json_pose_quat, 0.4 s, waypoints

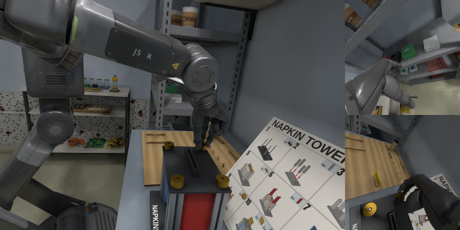R 329 -510 191, 0 0 -100, 91 41 0, 17, tips 13 30 124, 25 61 126, 6 63 125, -10 41 63, -21 39 57. L 339 425 400, 0 0 -100, -100 0 0, 96, tips 15 12 123, 21 -106 124, 4 -106 125, -13 -107 122, -28 -104 102. Base. Camera 39 -859 399, 46 83 -30, 88 -46 9
{"right": {"position": [0.329, -0.510, 0.191], "rotation": [0.000, -0.542, -0.840, -0.001], "gripper": 0.017, "thumb": [0.013, 0.030, 0.124], "index": [0.025, 0.061, 0.126], "middle": [0.006, 0.063, 0.125], "ring": [-0.010, 0.041, 0.063], "little": [-0.021, 0.039, 0.057]}, "left": {"position": [0.339, 0.425, 0.400], "rotation": [0.001, -0.708, 0.707, 0.001], "gripper": 0.096, "thumb": [0.015, 0.012, 0.123], "index": [0.021, -0.106, 0.124], "middle": [0.004, -0.106, 0.125], "ring": [-0.013, -0.107, 0.122], "little": [-0.028, -0.104, 0.102]}, "base": [0.000, 0.000, 0.000]}

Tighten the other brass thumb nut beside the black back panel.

{"right": {"position": [0.329, -0.509, 0.191], "rotation": [0.002, -0.734, -0.679, 0.002], "gripper": 0.001, "thumb": [0.020, 0.059, 0.114], "index": [0.022, 0.047, 0.121], "middle": [0.006, 0.050, 0.119], "ring": [-0.010, 0.041, 0.059], "little": [-0.020, 0.039, 0.054]}, "left": {"position": [0.338, 0.426, 0.400]}}
